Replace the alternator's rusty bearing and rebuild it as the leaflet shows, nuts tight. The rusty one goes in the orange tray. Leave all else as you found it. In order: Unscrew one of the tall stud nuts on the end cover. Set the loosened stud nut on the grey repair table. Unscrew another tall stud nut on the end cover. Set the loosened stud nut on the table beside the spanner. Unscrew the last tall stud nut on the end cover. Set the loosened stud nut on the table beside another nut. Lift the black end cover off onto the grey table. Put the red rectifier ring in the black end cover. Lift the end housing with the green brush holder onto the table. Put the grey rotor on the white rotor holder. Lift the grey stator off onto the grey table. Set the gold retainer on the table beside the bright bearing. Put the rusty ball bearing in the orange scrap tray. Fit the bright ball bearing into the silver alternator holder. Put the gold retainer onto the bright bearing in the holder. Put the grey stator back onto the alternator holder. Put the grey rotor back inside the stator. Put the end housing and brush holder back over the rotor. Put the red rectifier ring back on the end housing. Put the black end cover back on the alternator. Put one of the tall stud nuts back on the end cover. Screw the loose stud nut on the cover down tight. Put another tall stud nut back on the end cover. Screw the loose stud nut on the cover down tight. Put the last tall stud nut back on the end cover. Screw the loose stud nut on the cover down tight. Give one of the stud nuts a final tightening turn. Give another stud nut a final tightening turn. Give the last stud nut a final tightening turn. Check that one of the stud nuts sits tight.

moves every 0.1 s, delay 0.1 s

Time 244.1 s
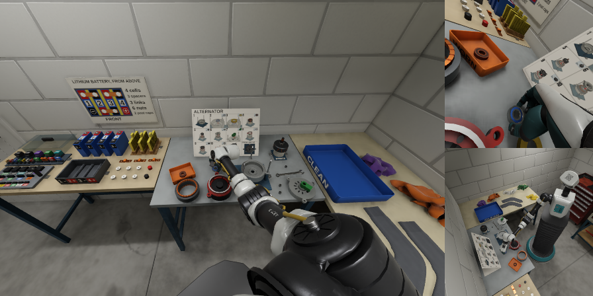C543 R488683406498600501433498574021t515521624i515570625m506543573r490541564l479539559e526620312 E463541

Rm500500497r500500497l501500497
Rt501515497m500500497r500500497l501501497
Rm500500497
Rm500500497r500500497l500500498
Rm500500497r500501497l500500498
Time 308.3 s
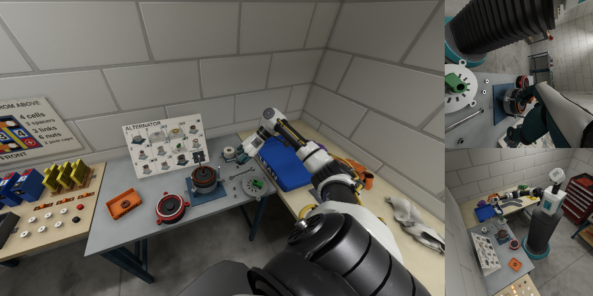C543 R526640383461588528448504415054t515512624i524582626m507581625r490540566l479539560e577596316 E463541

R525516487488506484500
R522520486488508485500
R518523487489510487500
R516527488489512488500
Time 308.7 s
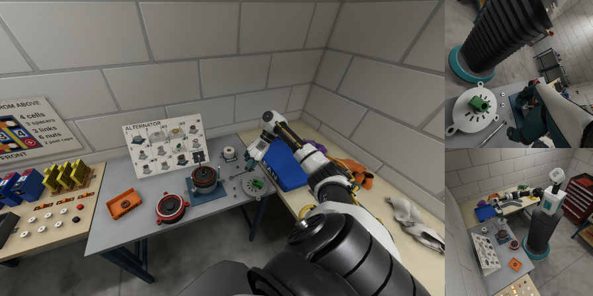C543 R537648378482597515441502420054t515512624i524582626m507581625r490540566l479539560e576599316 E463541

R512531490490513489500
R507533493490514491500
R503531496493512494500
R501527498496507496500
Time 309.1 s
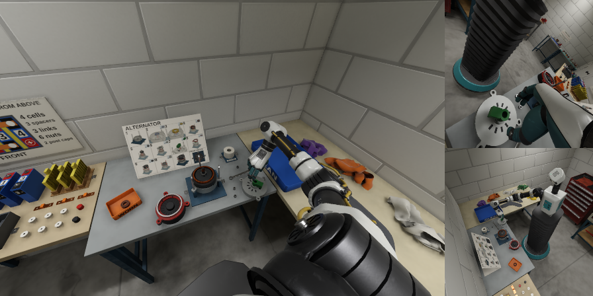C543 R542662374498600502427500432054t515512624i524582626m507581625r490540566l479539560e570605315 E463541

R500518499499503498500
R499508499
hold
hold
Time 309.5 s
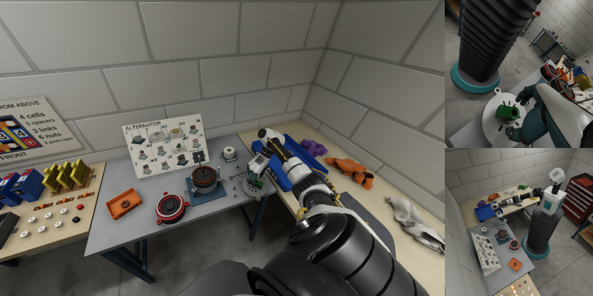C543 R543669374500600500424500435054t515512624i524582626m507581625r490540566l479539560e567607315 E463541

hold
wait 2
R500497498
hold
hold
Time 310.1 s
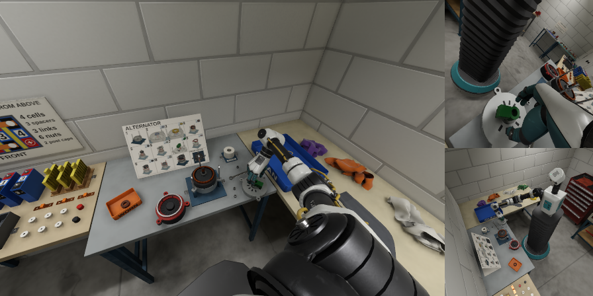C543 R543668374500600501424501435054t515512624i524582626m507581625r490540566l479539560e567607315 E463541

hold
R498508497
R497517496499501500500
R497521496
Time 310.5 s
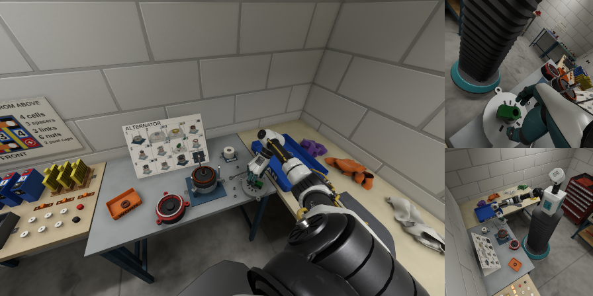C543 R542672374500600500424500435054t515512624i524582626m507581625r490540566l479539560e565609315 E463541

R498517497
R498510497
hold
hold
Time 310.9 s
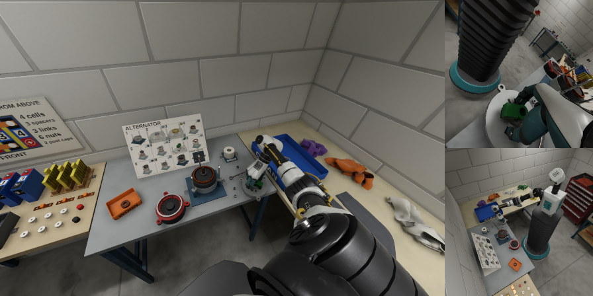C543 R542677373500600500423500436054t515512624i524582626m507581625r490540566l479539560e562610315 E463541

Rt500506500i500495500m500495500
hold
Ri500495500m500495500
Rt500504500i500495500m500495500
Rt500504500i500495500m500495500
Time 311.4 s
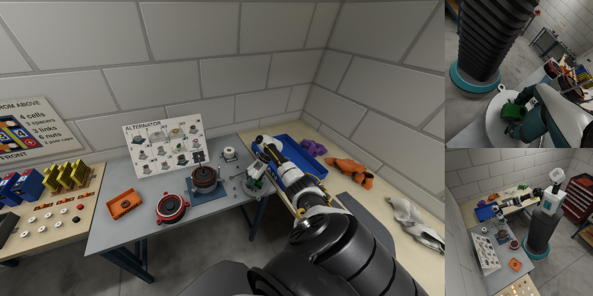C543 R542677373500600500423500436044t515517624i524577626m506576625r490540566l479539560e562610315 E463541

Rt500504500i500494500m500495500
Rt500504500i500494500m500495500
Rt500499500i500494500m499500500
Rt500507499i500496499m500497499r500500499l500500499
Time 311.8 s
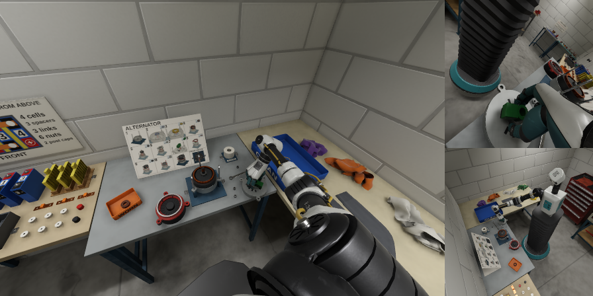C543 R542677373500600500423500436038t515518625i524570626m506572626r490540566l479539560e562610315 E463541

R500499499t501521495i499491497m500491497r500500497l500500498
Rt503532490i498486495m500485494l501500497
Rt502525493i498488497m499488496r500500497
Rt503525493i498487497m499487496r500500497l501501497
Rt503526493i498486497m500486496r500500497
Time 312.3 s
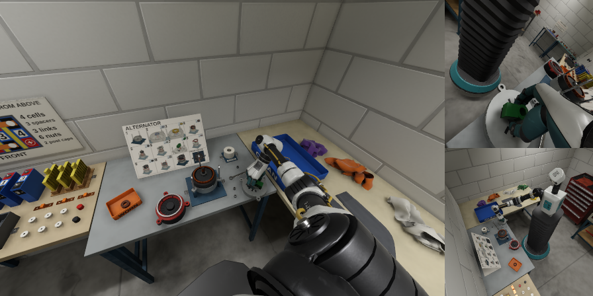C543 R542677373500600500423500436034t515522624i524570625m506571625r490540563l479539557e562610315 E463541

Rt503530491i498484496m500485495r500500497l500500498
Rt504533489i498482495m500483494r500500497l500500498
Rt504535488l500500498
Rr500501497l500501498
R500493499l500501498
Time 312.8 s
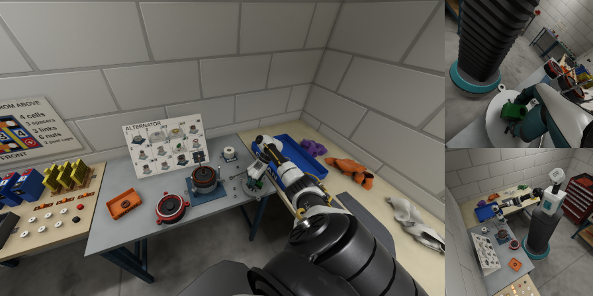C543 R542677373500600500423500436033t515522624i525569625m506570625r491540559l479540553e562610315 E463541

R500485498
R499471499500502500500m499483493r499501499l500501499
R498457500501506500500
R494447501501510500500
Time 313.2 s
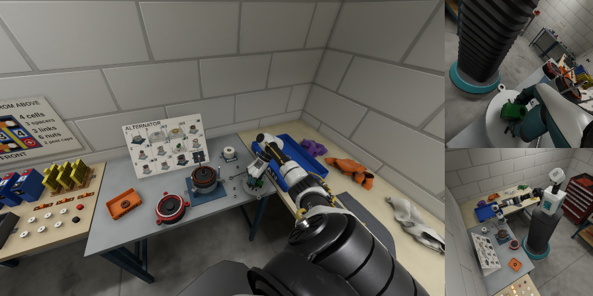C543 R542671373500600500422500437033t515522624i525569625m506570625r490541557l478541551e569607313 E463541

R490446501500514500500r500501499
R484451502500517501500
R479456505500519501500
R475462507500519501500
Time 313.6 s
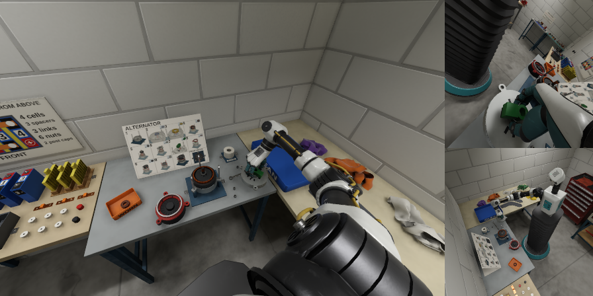C543 R537651374500600500411500454033t515522624i525569625m505570625r490542556l478541551e581596313 E463541

R473466508500519501500
R472471508500519500500
R470474509500519500500
R467476510500519500500
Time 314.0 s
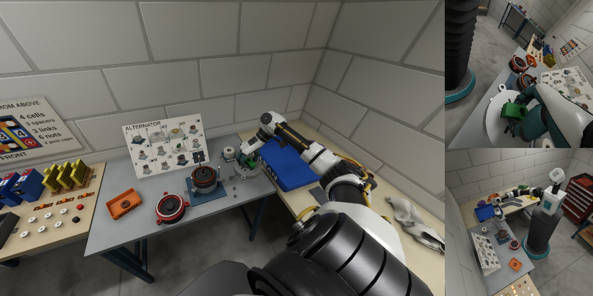C543 R526639378500600500402500479033t515522624i525569625m505570625r490542556l478541551e582593314 E463541

R466478510500519501500
R463480511500519500500
R461482512501519500500
R457484512501518500500
